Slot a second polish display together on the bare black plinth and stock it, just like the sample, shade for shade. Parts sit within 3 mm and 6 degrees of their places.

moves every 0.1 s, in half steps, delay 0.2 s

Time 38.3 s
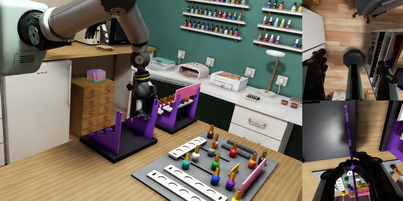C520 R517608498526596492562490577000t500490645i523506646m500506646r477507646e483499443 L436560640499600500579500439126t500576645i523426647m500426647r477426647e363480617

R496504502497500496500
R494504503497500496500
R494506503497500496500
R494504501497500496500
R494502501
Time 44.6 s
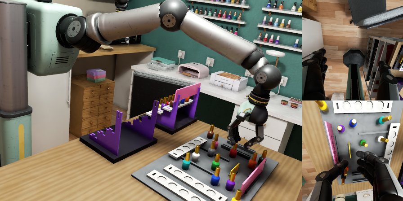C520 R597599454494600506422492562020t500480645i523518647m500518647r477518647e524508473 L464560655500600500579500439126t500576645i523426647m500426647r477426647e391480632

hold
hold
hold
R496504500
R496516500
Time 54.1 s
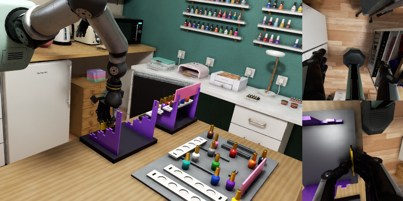C520 R478620501494600506424491564000t500492644i523506646m500506646r477506646e463503440 L422560646499600500579500439126t500576645i523426647m500426647r477426647e349480622

R498498500500500502500
R494496499497500510500
R492496497496500516500
R494500499499500512500
R496506500
R496506500
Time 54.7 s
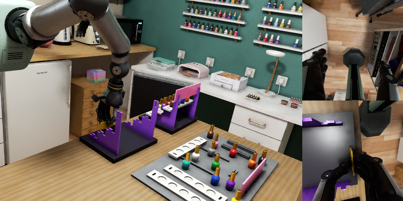C520 R477620500486599504424487564000t500492644i523506646m500506646r477506646e465505441 L422560646499600500579500439126t500576645i523426647m500426647r477426647e349480622

hold
R498500498
R500500498
R502500498
R500500498
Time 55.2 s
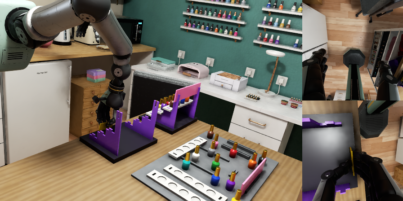C520 R477621500485599504424486564000t500492644i523506646m500506646r477506646e466506441 L422560646499600500579500439126t500576645i523426647m500426647r477426647e349480622

hold
R498502500t500527483r500481490
R498504502
R500504502
R498504500502500496500
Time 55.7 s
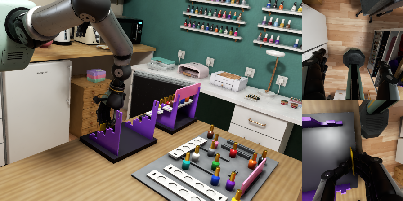C520 R478622500485599504424486564000t500492644i523506646m500506646r477506646e466507441 L422560646499600500579500439126t500576645i523426647m500426647r477426647e349480622

R496504498507500495500
R495504495507500493500
R495506495505500495500
R496504498502500496500
hold
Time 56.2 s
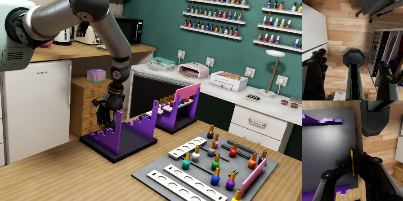C520 R477623500489599508424486564000t500492644i523506646m500506646r477506646e464505440 L422560646499600500579500439126t500576645i523426647m500426647r477426647e349480622

hold
hold
Rt500515493i500491496m500492497r500490496
Rt500501500i500499500m500499500r500499500
Rt500499500i500501500m500501500r500501500
hold
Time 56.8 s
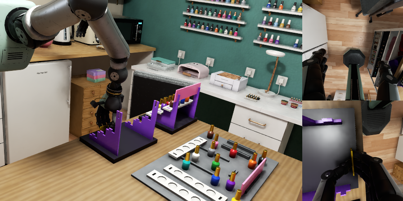C520 R477624500490599509424486563000t500492644i523507646m500507646r477507646e464505440 L422560646499600500579500439126t500576645i523426647m500426647r477426647e349480622

Rt500500499i500501499m500501499r500501499
Rt500499499
Rt500495500i500505500m500505500r500505500
Rt500490500i500510500m500510500r500510500
Rt500487500i500512500m500512500r500512500
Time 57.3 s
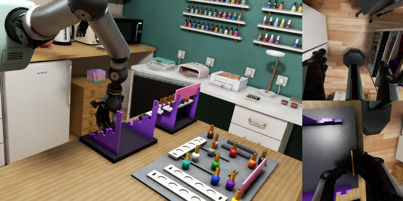C520 R477624500490599509424487563002t500489644i523509646m500509646r477509646e464505440 L422560646499600500579500439126t500576645i523426647m500426647r477426647e349480622

Rt500487500i500512500m500512500r500512500
Rt500491501i500509501m500509501r500509501
hold
Rr500503500
Rt500498500i500501500m500501500
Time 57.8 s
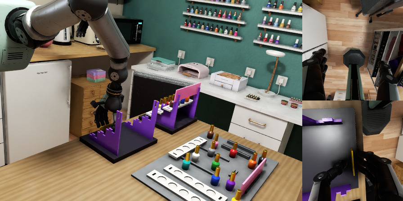C520 R477624500490599509424487563031t500475645i523524647m500524646r477524647e464505440 L422560646499600500579500439126t500576645i523426647m500426647r477426647e349480622

R498488498t500497501
R500468496500498500500t500497500
R516448484500488500500t500499500
R543436463500474498500
R565440445498464496500
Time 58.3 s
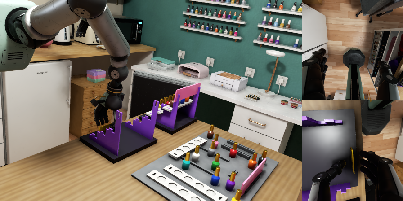C520 R478620499489599508423486562035t500472645i523525647m500525647r477526646e461500439 L422560646499600500579500439126t500576645i523426647m500426647r477426647e349480622

R578456433498456496500
R585472428498452496500
R590478424498448496500
R590484422499448494500
R588488424499448494500
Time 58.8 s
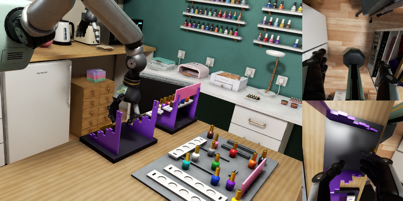C520 R498607483490599503405490528036t500472645i523525647m500525647r477526646e457492442 L422560646499600500579500439126t500576645i523426647m500426647r477426647e349480622

R586492422499448494500
R586496422499448494500
R588502422501448492500
R588504422501448492500
R588506420501448494500
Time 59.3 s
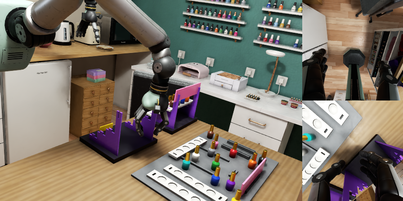C520 R524605462494600499402494480036t500472645i523525647m500525647r477526646e465493449 L422560646499600500579500439126t500576645i523426647m500426647r477426647e349480622

R588510422503448494500
R585518426503450492500
R581524429503452492500
R563528441501462494500
R541532459500474496500
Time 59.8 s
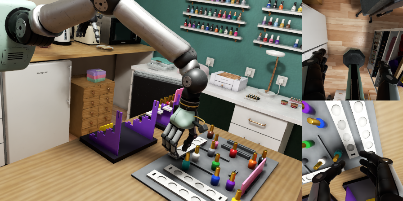C520 R549609441499600500423499436036t500472645i523525647m500525647r477526646e478507458 L422560646499600500579500439126t500576645i523426647m500426647r477426647e349480622

R521524478500486498500
R505510493
hold
R494498501500500498500
hold
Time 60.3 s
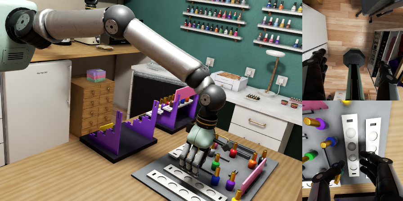C520 R558616434500600500435500424036t500472645i523525647m500525647r477526646e483517460 L422560646499600500579500439126t500576645i523426647m500426647r477426647e348480622

hold
R496508502
R496520502500500498500
R494534499
R494542499
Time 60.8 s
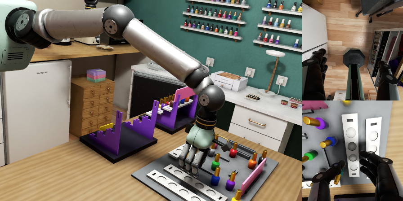C520 R558617434500600501435501424036t500472645i523525647m500525647r477526646e483518459 L422560646499600500579500439126t500576645i523426647m500426647r477426647e349480622

R496538500
R496526502
R496510502
hold
Rr500499500
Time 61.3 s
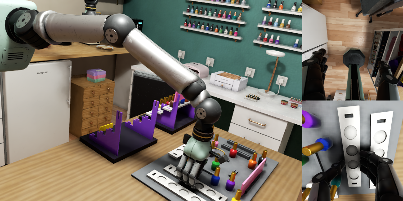C520 R558627434501600500435501424036t500472645i523526647m500526647r477526646e484524459 L422560646499600500579500439126t500576645i523426647m500426647r477426647e349480622

hold
Rt500506499i500497499m500497499r500497500
R496498502i500496499
R496496502
R496496502
R496496502m500497500r500497499
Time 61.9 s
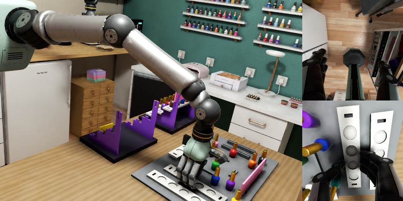C520 R558626434501600500435501424034t500474645i523526646m500525646r477526647e484524459 L422560646499600500579500439126t500576645i523426647m500426647r477426647e349480622

Rt500504499
Rt500504499i500496500m500496500
Rr500497500
hold
Rt500503499i500496499m500496499r500497500
Rt500504499i500495499m500496499r500496499
Rt500505499i500495499m500495499
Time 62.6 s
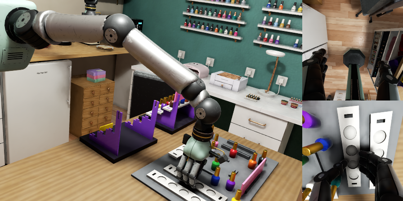C520 R558626434501600500435501424025t500480643i523523646m500522646r477523646e484523459 L422560646499600500579500439126t500576645i523426647m500426647r477426647e349480622

Rt500505499i500495499r500496499
Rt500506498
R496500502i500495499m500495499r500496499
Rt500507498
Rt500508497i500494499r500495499
Rt500509497m500494499
Rt500510497r500494499
Rt500511496i500493498m500493498
Rt500512496
Rt500512495i500492498r500493498
Rt500513495m500492498
Rt500514495r500492498
Rt500515494i500491497m500491497
hold
Rt500516493i500490497m500490497r500491497
hold
Rt500518492i500489497m500489497r500490497
R496498502
R496480502t500520491i500488496r500489497
R493454505500502500500m500488496
R486422512500508498500t500521490i500487496r500488496
R473404523500514498500
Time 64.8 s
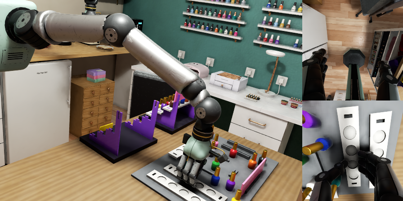C520 R558624434501600500435501424023t500480644i523521646m500521646r477521646e483520459 L422560646499600500579501439126t500576645i523426647m500426647r477426647e349480622

R458398533500522500500t500523489m500487495
R445402542500530502500
R438410551502536502500t500524488i500486495m500486495r500487495
R433418556502540502500
R426424562500544502500t500525487i500485495m500485495r500486495
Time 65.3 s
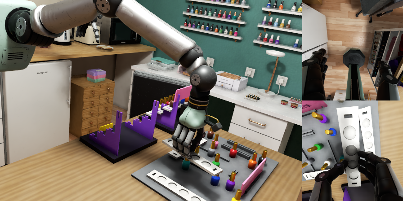C520 R548599442502600500421502438023t500480644i523521646m500521646r477521646e471495456 L422560646499600500579500439126t500576645i523426647m500426647r477426647e349480622

R423432567500544502500
R421440571502546502500t500527486i500484494m500484494r500485495
R419446573502550502500
R414454576500552502500t500528485i500483494r500484494e449484472
R412464578500552502500e460504461
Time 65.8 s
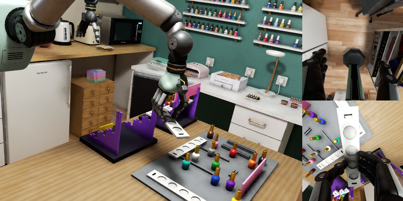C520 R528581459502600500403502476023t500480644i523521646m500521646r477521646e452480449 L422560646499600500579500439126t500576645i523426647m500426647r477426647e349480622

R412476578502552502500
R412488578502552502500
R412506578500552502500
R414524578500552502500
R421548571502546502500
